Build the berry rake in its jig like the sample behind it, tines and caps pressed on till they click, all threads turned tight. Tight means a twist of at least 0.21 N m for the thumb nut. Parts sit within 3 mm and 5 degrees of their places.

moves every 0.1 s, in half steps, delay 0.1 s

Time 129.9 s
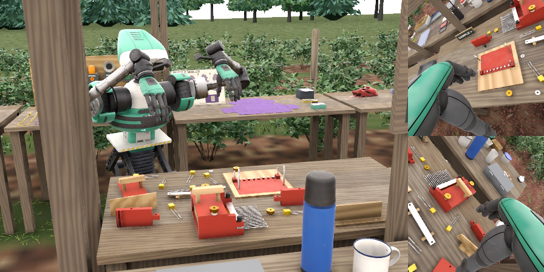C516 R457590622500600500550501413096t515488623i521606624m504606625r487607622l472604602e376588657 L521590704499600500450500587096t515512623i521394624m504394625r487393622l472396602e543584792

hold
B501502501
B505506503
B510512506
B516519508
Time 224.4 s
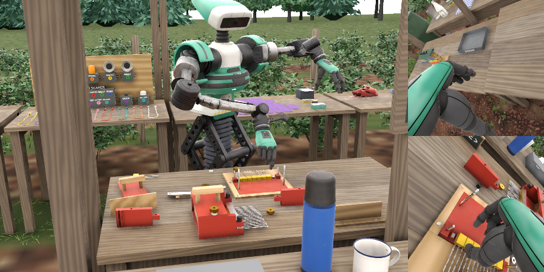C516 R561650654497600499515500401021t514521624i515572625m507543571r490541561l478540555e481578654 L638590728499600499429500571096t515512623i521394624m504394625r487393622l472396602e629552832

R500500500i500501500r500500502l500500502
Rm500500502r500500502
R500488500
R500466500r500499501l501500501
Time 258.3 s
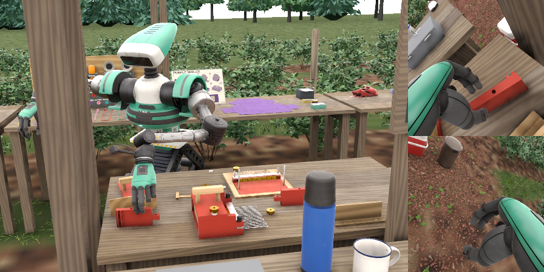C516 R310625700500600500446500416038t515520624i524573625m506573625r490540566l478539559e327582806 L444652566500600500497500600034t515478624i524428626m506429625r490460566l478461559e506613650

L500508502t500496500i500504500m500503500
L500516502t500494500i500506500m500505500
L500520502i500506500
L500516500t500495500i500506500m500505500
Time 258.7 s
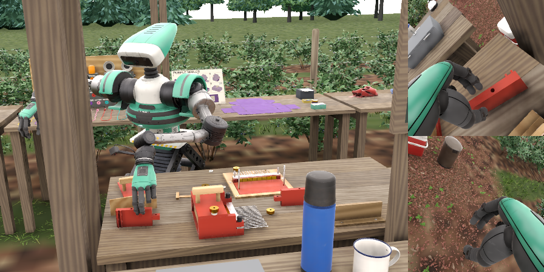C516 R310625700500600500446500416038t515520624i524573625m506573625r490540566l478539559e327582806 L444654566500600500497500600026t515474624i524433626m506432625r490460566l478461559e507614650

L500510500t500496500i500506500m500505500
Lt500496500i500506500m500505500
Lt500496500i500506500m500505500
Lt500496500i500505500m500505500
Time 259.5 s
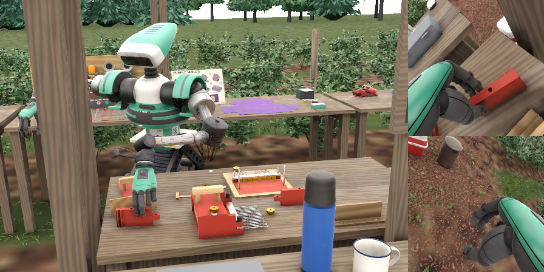C516 R310625700500600500446500416038t515520624i524573625m506573625r490540566l478539559e327582806 L444656566500600500497500600012t515469624i524441626m506441625r490460565l479461559e507614650

L500500500t503475490i497513495r500500497
Li497514495m499511495r500500497l501499498
Ll501500498
L500486500r500500497l500500498
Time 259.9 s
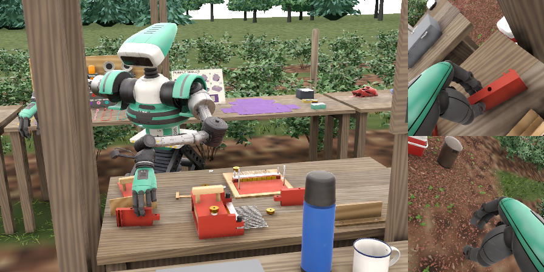C516 R310625700500600500446500416038t515520624i524573625m506573625r490540566l478539559e327582806 L444656566500600500497500600010t515466624i524441626m507441625r490460562l479460556e506614650

L500460500r500499497l500500498
L507426505
L514398514500498500500r500499498l500499498
L536398532500494500500e539462503
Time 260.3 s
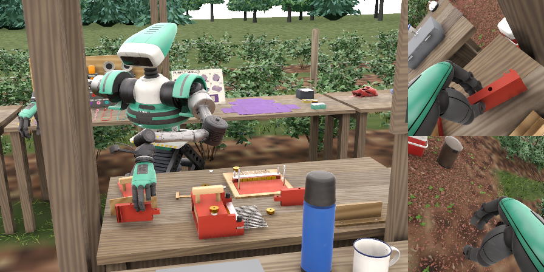C516 R310625700500600500446500416038t515520624i524573625m506573625r490540566l478539559e327582806 L445646567500600500497500600010t515466624i524441626m506441625r490459559l479460553e508611649

L561414553500492500500r500499498l500499498
L584442572500488500500
L595464583502484500500
L600476586502478500500r499499499l500499499
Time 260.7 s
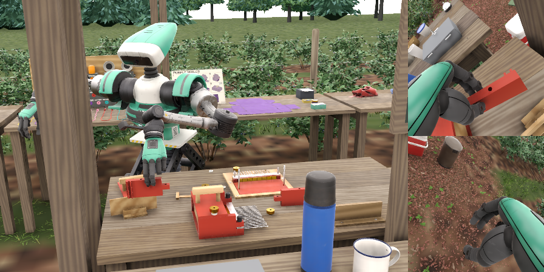C516 R310625700500600500446500416038t515520624i524573625m506573625r490540566l478539559e327581806 L458631577500600499491501600010t515466624i524441626m506441625r490459557l478459551e524605655

L600482586502472498500
L600484588502466498500
L600486588502460500500
L600486588502450500500
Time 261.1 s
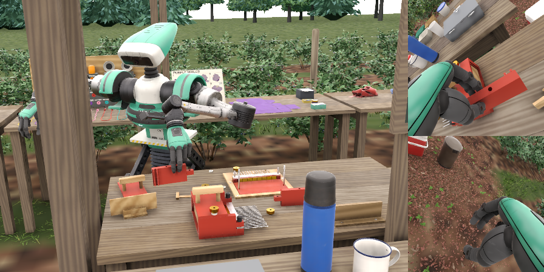C516 R310625700500600500446500416038t515520624i524573625m506573625r490540566l478539559e327581806 L477627594501600499471501596010t515466624i524441626m506441625r490458556l478458551e542597668

L600484586502442500500
L598484586502434500500
L598486584500428500500
L593488581500424500500e527460555
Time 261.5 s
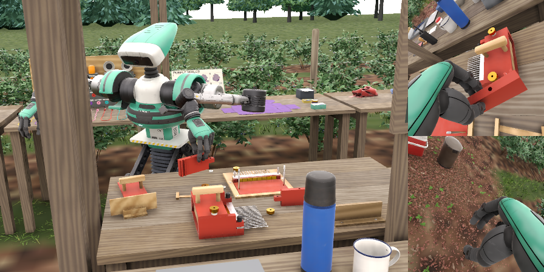C516 R310625700500600500446500416038t515520624i524573625m506573625r490540566l478539559e327581806 L497624611500600499436501577010t515466624i524441626m506441625r490458556l478458551e552585682

L588488575500424500500e521468550
L582488570502424500500e516472542
L579494566502422500500e512456545
L577504565500422500500e504440548
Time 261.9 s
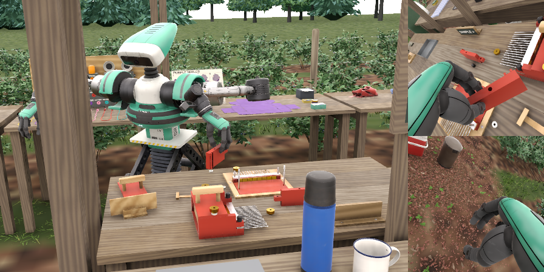C516 R310625700500600500446500416038t515520624i524573625m506573625r490540566l478539559e327581806 L514622626501600499406501535010t515466624i524441626m506441625r490458556l478458551e555578692

L575518563500424500500e499426553
L561532553500438500500e489430540
L539544533500460500500e486450518
L518542516502480500500e490472501
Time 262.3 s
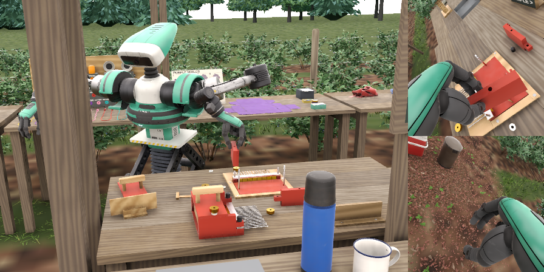C516 R310625700500600500446500416038t515520624i524573625m506573625r490540566l478539559e327581806 L527627637501600499401501489010t515466624i524441626m506441625r490458556l478458551e554565700

L507524505502492500500e494488497
hold
hold
hold
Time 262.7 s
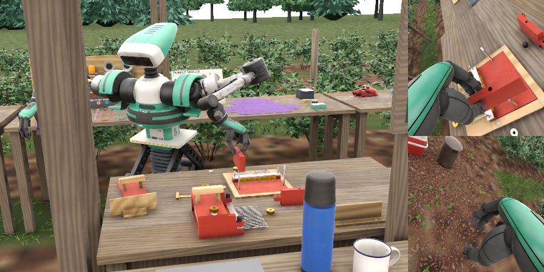C516 R310625700500600500446500416038t515520624i524573625m506573625r490540566l478539559e327582806 L529631638501600500401501484010t515466624i524441626m506441625r490458556l478458551e553564699

hold
hold
L498500498498500498500
L498498496498500496500e495490493
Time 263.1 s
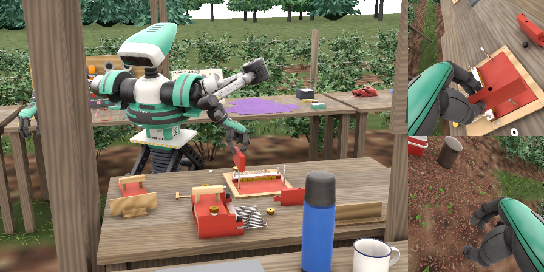C516 R310625700500600500446500416038t515520624i524573625m506573625r490540566l478539559e327582806 L528631638501600499401501484010t515466624i524441626m506441625r490458556l478458551e554564699

L497498494497500494500e493486491
L497498494e491484491
L498502496498500498500
hold
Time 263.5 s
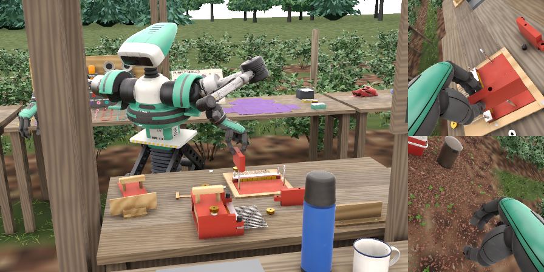C516 R310625700500600500446500416038t515520624i524573625m506573625r490540566l478539559e327581806 L528631637504600498401503484010t515466624i524441626m506441625r490458556l478458551e552561698

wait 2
L500500500t504477491i497515494r500499500
L500504500498500500500e494488499
L500508500e492484497
L500510500e492484497
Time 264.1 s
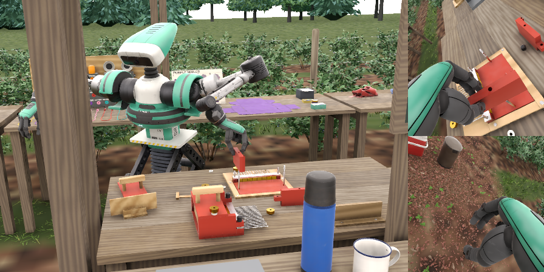C516 R310625700500600500446500416038t515520624i524573625m506573625r490540566l478539559e327581806 L528632637504600497401503484010t515466624i524441626m506441625r490457556l478458551e551559698

L500510500e493494495
L500508500
L500504500
L500502500
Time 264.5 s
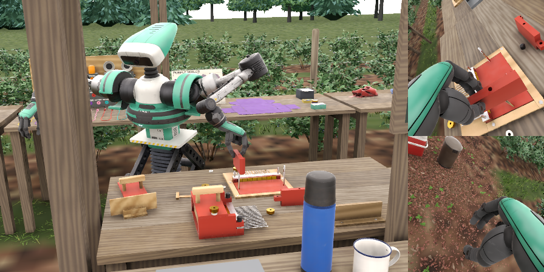C516 R310625700500600500446500416038t515520624i524573625m506573625r490540566l478539559e327581806 L528634637504600497401503483010t515466624i524441626m506441625r490457556l478458551e551559697

hold
hold
hold
L500514502
L500530502
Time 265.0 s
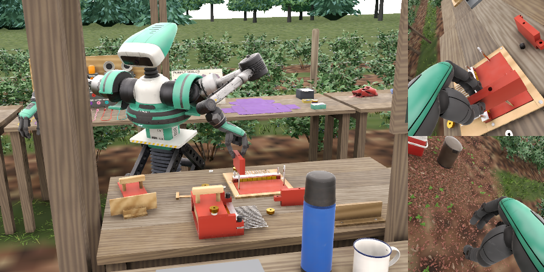C516 R310625700500600500446500416038t515520624i524573625m506573625r490540566l478539559e327581806 L528635637504600497401503483010t515466624i524441626m506441625r490457556l478458551e551559697

L500544502
L502546500
L500544500
L500538500
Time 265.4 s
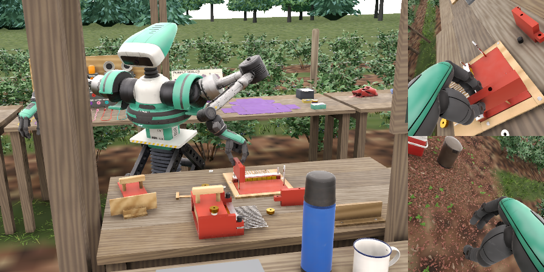C516 R310625700500600500446500416038t515520624i524573625m506573625r490540566l478539559e327581806 L528644637504600497401503483010t515466624i524441626m506441625r490457556l478458551e551562693

L500526500
L500518500
L500508500
hold
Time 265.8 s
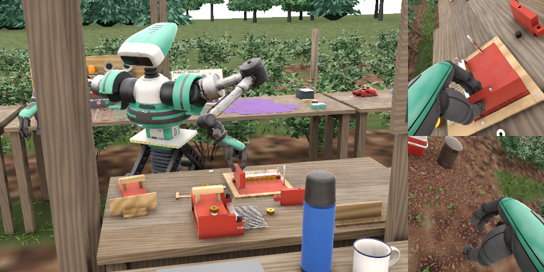C516 R310625700500600500446500416038t515520624i524573625m506573625r490540566l478539559e327581806 L528649637504600497401503483010t515466624i524441626m506441625r490457556l478458551e551564691

hold
L500500500498500500500
L500502500
L500510500498500498500
L500518500
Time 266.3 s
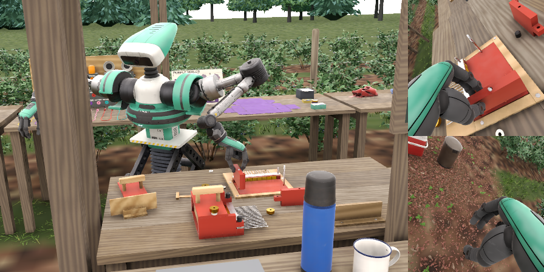C516 R310625700500600500446500416038t515520624i524573625m506573625r490540566l478539559e327581806 L528649637504600496401503483010t515466624i524441626m506441625r490457556l478458551e551564691

L500522500
L500520500
L500514500
L500510500502500502500
